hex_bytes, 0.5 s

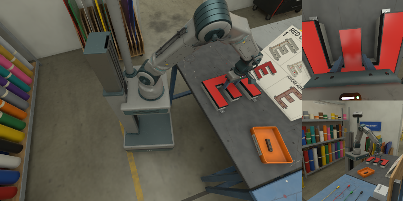R 438 702 500, 0 100 0, -95 0 -31, 57. Base. Camera 749, -4 86 50, 100 5 0

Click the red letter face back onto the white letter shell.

7FF80474380880A802388800800800
